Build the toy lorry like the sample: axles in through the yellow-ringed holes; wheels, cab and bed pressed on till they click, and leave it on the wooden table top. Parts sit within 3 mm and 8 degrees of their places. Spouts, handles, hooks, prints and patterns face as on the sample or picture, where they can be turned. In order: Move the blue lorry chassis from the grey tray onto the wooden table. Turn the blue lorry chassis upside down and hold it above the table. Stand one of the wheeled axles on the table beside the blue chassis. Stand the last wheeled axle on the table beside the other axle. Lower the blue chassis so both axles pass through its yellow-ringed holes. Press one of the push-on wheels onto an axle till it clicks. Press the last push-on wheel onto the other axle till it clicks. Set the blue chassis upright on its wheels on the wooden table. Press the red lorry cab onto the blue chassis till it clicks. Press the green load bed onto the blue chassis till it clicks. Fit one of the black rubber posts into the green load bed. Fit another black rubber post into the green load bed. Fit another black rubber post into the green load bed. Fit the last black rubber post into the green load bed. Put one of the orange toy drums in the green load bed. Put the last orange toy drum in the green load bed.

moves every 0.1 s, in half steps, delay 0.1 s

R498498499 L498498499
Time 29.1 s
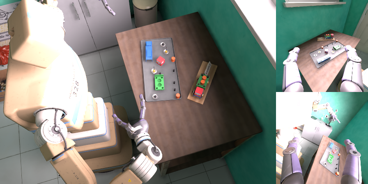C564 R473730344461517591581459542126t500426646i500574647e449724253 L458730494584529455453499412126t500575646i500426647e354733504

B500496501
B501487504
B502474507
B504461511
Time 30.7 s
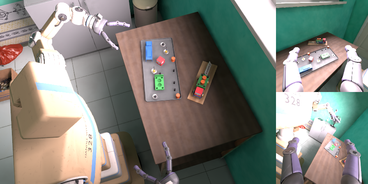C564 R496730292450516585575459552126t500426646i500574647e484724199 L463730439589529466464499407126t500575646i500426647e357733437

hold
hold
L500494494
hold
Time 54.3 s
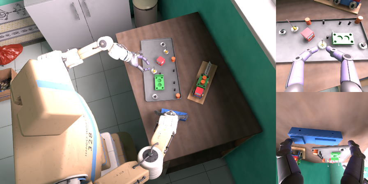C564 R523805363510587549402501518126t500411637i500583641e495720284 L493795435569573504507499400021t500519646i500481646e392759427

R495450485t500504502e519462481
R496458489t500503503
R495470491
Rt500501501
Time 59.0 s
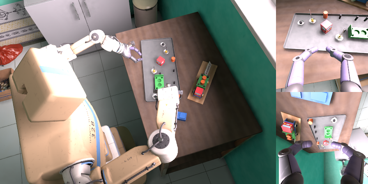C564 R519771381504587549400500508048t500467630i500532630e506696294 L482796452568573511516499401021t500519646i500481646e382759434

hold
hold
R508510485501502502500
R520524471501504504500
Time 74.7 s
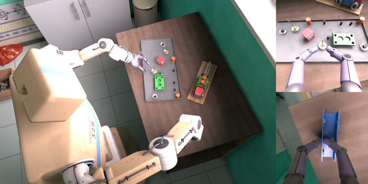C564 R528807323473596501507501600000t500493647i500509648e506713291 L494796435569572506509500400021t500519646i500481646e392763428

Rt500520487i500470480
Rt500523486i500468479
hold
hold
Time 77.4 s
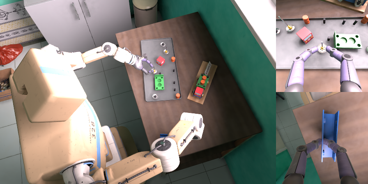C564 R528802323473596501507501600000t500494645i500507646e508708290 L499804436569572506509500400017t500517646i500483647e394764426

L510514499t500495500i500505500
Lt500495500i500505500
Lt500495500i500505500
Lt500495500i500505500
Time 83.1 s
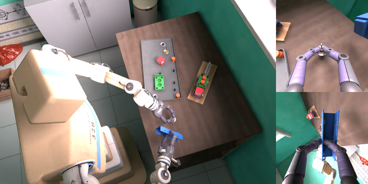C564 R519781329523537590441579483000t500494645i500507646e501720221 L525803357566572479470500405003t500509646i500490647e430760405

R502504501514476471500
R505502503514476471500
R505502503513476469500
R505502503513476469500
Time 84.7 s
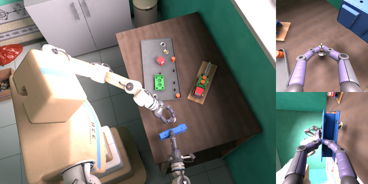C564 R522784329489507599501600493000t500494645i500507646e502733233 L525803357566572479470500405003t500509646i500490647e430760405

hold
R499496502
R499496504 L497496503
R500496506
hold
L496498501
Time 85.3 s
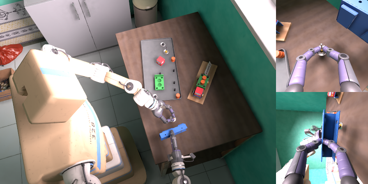C564 R522784330489507599501600493000t500494645i500507646e502733234 L525803357566572479470500405003t500509646i500490647e429760405

hold
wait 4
L498506501499498496500
L496516499496498495500
L496520501496498495500
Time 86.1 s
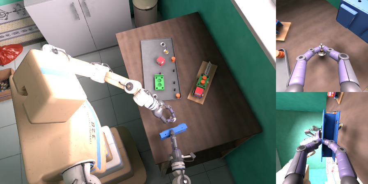C564 R522784330489507599501600493000t500494645i500507646e502733234 L525804357567572479471500404003t500509646i500490647e429760405

L496516501498500494500
L496510501499500496500
L496508501
hold
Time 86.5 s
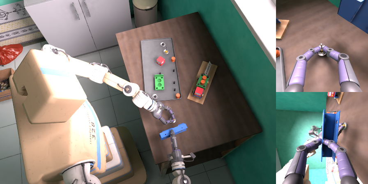C564 R522784330489507599501600493000t500494645i500507646e502734234 L525807357569569479471499404003t500509646i500490647e427761405

hold
R496496501
Ri500467478
Lt500495498i500508497
Lt500498499i500503499
L498496501t500501500i500499500
Lt500503500i500497500
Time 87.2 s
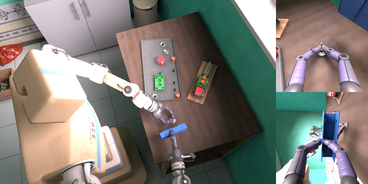C564 R522784330489507599501600493000t500494645i500507646e502733234 L525808357569569479471499404004t500510646i500489647e427761405

Lt500505500i500495500
L496496501t500508500i500492500
L496492501t500506500i500495500
L493478504
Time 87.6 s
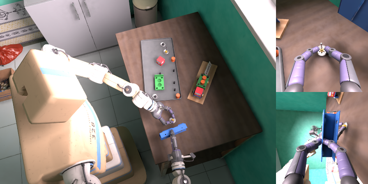C564 R522784330489507599501600493000t500494645i500507646e502733234 L525808357569569479471499404016t500517646i500483647e427761405

L490460509500498500500t500502500i500499500
L485442527500496500500t500501500e494498523
L482434550499490498500e488498531
L482448579499486498500e480498537
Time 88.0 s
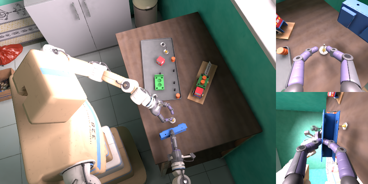C564 R522784330489507599501600493000t500494645i500507646e502734234 L523799360570569480473499404021t500519646i500482647e426761408

L484468599500482500500e474500539
L487484609500478500500e474498539
L489488608500478500500
L490488610502478499500
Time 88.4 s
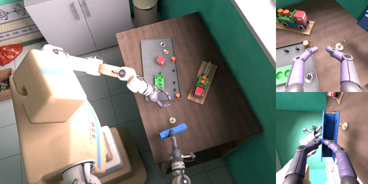C564 R522784330489507599501600493000t500494645i500507646e502734234 L520794380572569489486499401021t500519646i500482647e420761416

L490492610502478499500
L490494610500478500500e478490536
L490494610500478500500e480488537
L488496610502478499500e480488536
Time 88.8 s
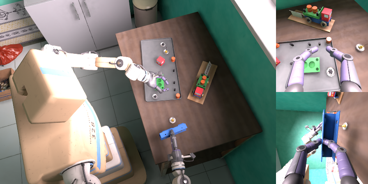C564 R522784330489507599501600493000t500494645i500507646e502734234 L519792403573569500501499400021t500519646i500482647e415761423

L489500608502478499500e480488529
L490502610500478500500e483486528
L489504608500478500500e485486527
L488506610501478498500
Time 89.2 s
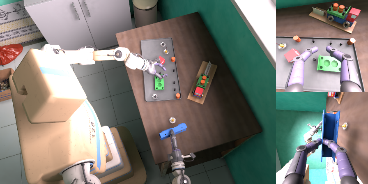C564 R522784330489507599501600493000t500494645i500507646e502733234 L517793426572569512516500401021t500519646i500482647e410758430

L489506606501478498500
L489508606500478500500
L490508605500478500500
L491506599502480499500e506482519
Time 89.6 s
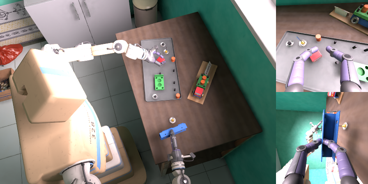C564 R522784330489507599501600493000t500494645i500507646e502733234 L515795448570568523531500405021t500519646i500482647e408756434

L491506588502482499500e508482519
L493504571502484499500e510486512
R498496499 L494502544500490500500
L496498522
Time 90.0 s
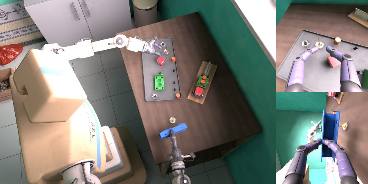C564 R522784330489507599501600493000t500494645i500507646e502734234 L514797465567568531542500409021t500519646i500482647e408753438

hold
hold
hold
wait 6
L497496497
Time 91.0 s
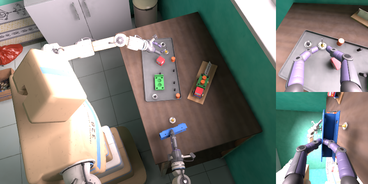C564 R522784330489507599501600493000t500494645i500507646e502733234 L514797467566568532543500410021t500519646i500482647e409752438

hold
hold
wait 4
L508510506
L517524509
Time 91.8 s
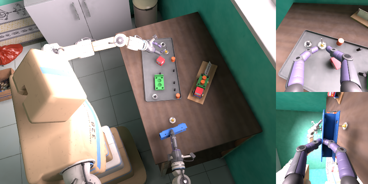C564 R522784330489507599501600493000t500494645i500507646e502733234 L514797467566568532543500410021t500519646i500482647e409752438

L524532511
L525532513t500495500i500506500
Rt500520489i500467477 L522528512
L517524509t500495500
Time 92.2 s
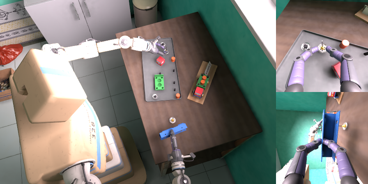C564 R522784330489507599501600493000t500494645i500507646e502733234 L520805470566568532543500410014t500516646i500485647e417751435

L510512505t500495500i500506500
Lt500495500i500506500
Lt500495500i500506500
Lt500499499i500502499
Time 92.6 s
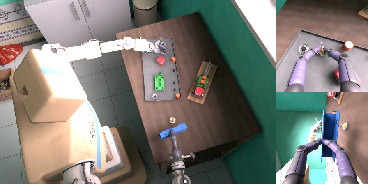C564 R522784330489507599501600493000t500494645i500507646e502733234 L521807471566568532543500410005t500512647i500489647e419750434

Lt500496498i500507497
Lt500493496i500511494
Lt500493497i500510495
Lt500493497i500510496
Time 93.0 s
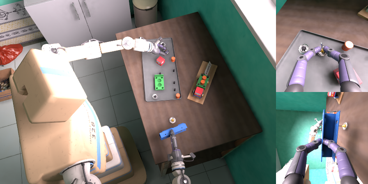C564 R522784330489507599501600493000t500494645i500507646e502733234 L521807471566568532543500410003t500511646i500491646e419751434

hold
hold
hold
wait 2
L497478497
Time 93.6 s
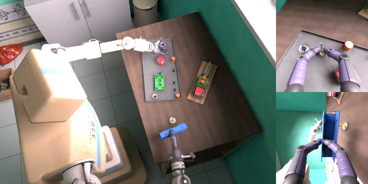C564 R522784330489507599501600493000t500494645i500507646e502733234 L521807471566568532543500410003t500511646i500491647e419751434

L496458489
L494442466500506500500
L489440438500510500500e476504510
L484454415500516500500e472510504
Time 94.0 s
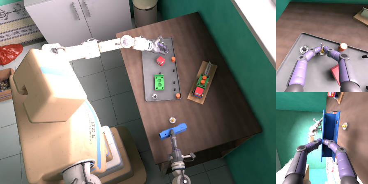C564 R522784330489507599501600493000t500494645i500507646e502733234 L521799466567568530541500409003t500511646i500491647e415751436

L485470396500518500500e475516495
L483480390500520500500
L482482386500520500500
L483484390500520500500
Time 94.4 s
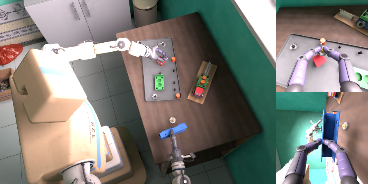C564 R522784330489507599501600493000t500494645i500507646e502733234 L518793448570568523531501405003t500511646i500491647e410754435

L483486388498520501500
L485488390498522501500e498514480
L483490390500522500500e500512481
L483494390500520500500e504514478
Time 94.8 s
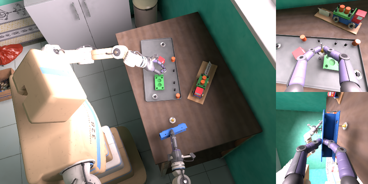C564 R522784330489507599501600493000t500494645i500507646e502733234 L515791425572568513517500401003t500511646i500491647e408758430

L483498390498520501500e504518474
L484502392498520499500e506516473
L483504388500520500500e508514472
L483508388500520500500e510512472
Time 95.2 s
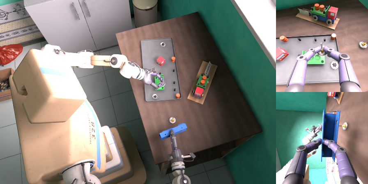C564 R522784330489507599501600493000t500494645i500507646e502733234 L512791402573568502503500400003t500511646i500491647e408762425

L484510392500520500500e513510473
L484516392498520501500e513508475
L484516392498520501500
L483518390499520498500
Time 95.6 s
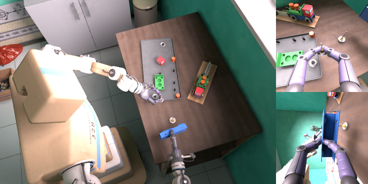C564 R522784330489507599501600493000t500494645i500507646e502733234 L509794379573568492489500401003t500511646i500491647e411764420

L482518393499520498500
L484518400500520500500e526504469
L486518412500518500500e527502471
L489524443
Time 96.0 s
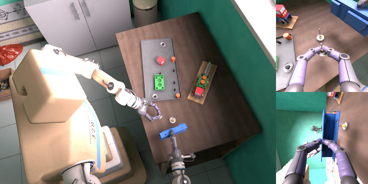C564 R522784330489507599501600493000t500494645i500507646e502734234 L506798357571568482475500403003t500511646i500491647e415765414

L491526471498506501500
L495518491
hold
hold
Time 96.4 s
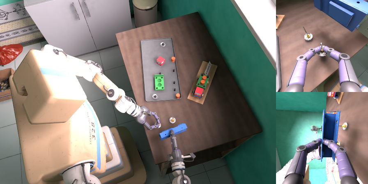C564 R522784330489507599501600493000t500494645i500507646e502733234 L505803349570568478470500405003t500511646i500491647e417765411

hold
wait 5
L497498503
hold
hold
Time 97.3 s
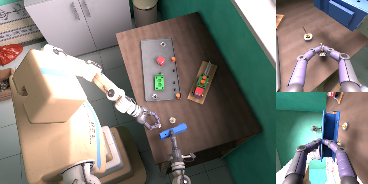C564 R522784330489507599501600493000t500494645i500507646e502734234 L505803349570568478470500405003t500511646i500491647e417765411

hold
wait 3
L498506499497498497500
L496516499494496495500
L496520501494496494500
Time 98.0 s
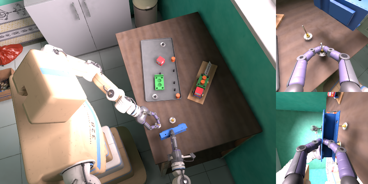C564 R522784330489507599501600493000t500494645i500507646e502734234 L505805349571567478471498404003t500511646i500491647e416765411

L496516501496496495500
L496512501
L496508499
hold
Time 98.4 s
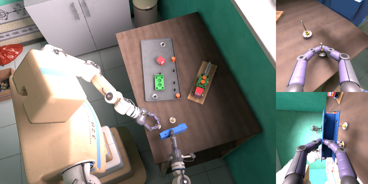C564 R522784330489507599501600493000t500494645i500507646e502733234 L504808349573565478473498404003t500511646i500491647e415766411

L498500501
hold
hold
L498496501t500495498i500507497
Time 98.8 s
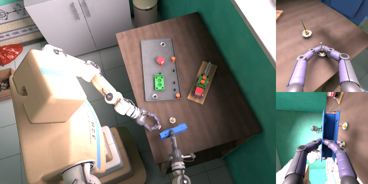C564 R522784330489507599501600493000t500494645i500507646e502734234 L504808349573565478473497404003t500511646i500491647e415766411

L498494501t500498499i500503499
Lt500501500i500499500e506496505
Lt500503500i500497500
Lt500505500i500495500
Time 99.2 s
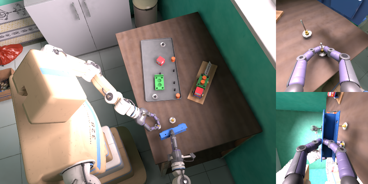C564 R522784330489507599501600493000t500494645i500507646e502734234 L505808349573565478473497404005t500512646i500490647e415766411

L496496501t500508500i500492500
L489482504t500505500i500494500
R497496503 L481464508498502499500t500504500i500494500
R491496511496498499500 L470452520496506493500t500510500i500489500
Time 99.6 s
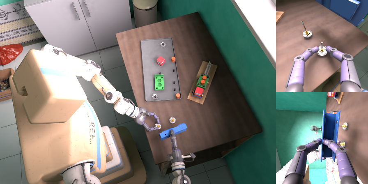C564 R522784330489507599501600493000t500494645i500507646e502734234 L503806349573565478473497404019t500519646i500483647e415765412

R482498524491498497500 L463452530495512485500
R472502546486496496500 L464468540494520479500i500492500e455480572
R465504563488496495500 L469488543492524475500e451474573
R466504573499498498500 L471498542492524473500e453472565
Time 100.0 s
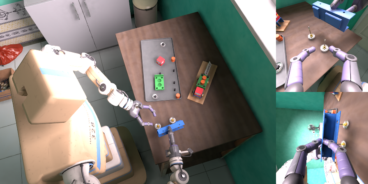C564 R518784337487514598503599486000t500494645i500507646e504731236 L497798355576556468463497407038t500528646i500473647e408764422

R471502570510498499500 L474500537492520475500
R480500550513498500500 L480498529494516481500
R487498533511500501500 L485498519496512487500
R493498512507502502500 L492498509
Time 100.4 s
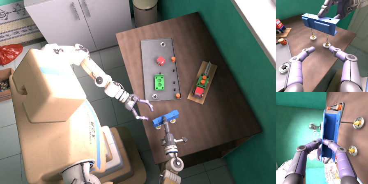C564 R513785350486508599504600493000t500494645i500507646e504737246 L493798362579541454450500413039t500529646i500472647e398758434

hold
hold
hold
hold
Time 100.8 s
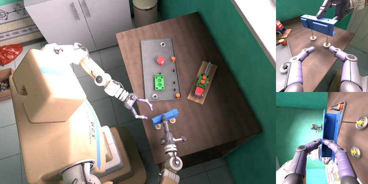C564 R513785350486506599503600494000t500494645i500507646e503738247 L492798362579541454449500414039t500529646i500472647e398758435

hold
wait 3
L499498498
hold
L499498498
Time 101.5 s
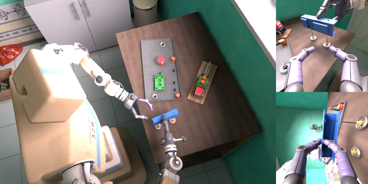C564 R513785350486507599503600494000t500494645i500507646e503738247 L493798362579541454449500414039t500529646i500472647e398758434

R498496501
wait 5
R499500498502500499500
R499504498504502501500
R499506498506502500500
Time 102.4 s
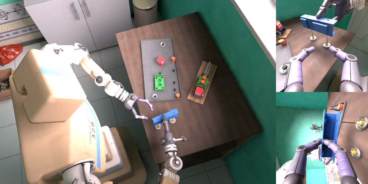C564 R513785350487506599503600494000t500494645i500507646e503738247 L493798362579541454449500414039t500529646i500472647e398758434

R497506497506502500500
R499506496504502501500
R497506497504502501500
hold
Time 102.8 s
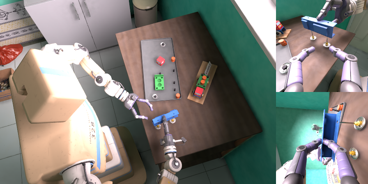C564 R514787350488502599502600498000t500494645i500507646e501742248 L493798362579541454449500414039t500529646i500472647e398758434

hold
hold
hold
hold
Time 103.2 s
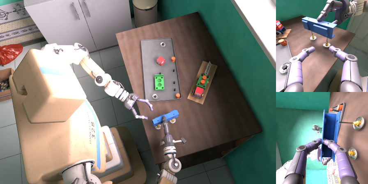C564 R514788350488501599502600499000t500494645i500507646e500743248 L493798362579541454449500414039t500529646i500472647e398758434

hold
hold
R499496498
hold
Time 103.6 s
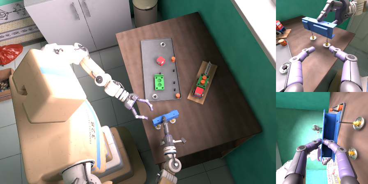C564 R514788350488501599502600499000t500494645i500507646e500743248 L493798362579541454449500414039t500529646i500472647e398758434

hold
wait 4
R498498501
R498500501502500499500
R496502501
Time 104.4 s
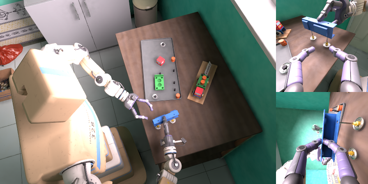C564 R514788349488501599502600499000t500494645i500507646e500743248 L493798362579541454449500414039t500529646i500472647e398758434

R496504499
R498508499
R498508499
R498508501
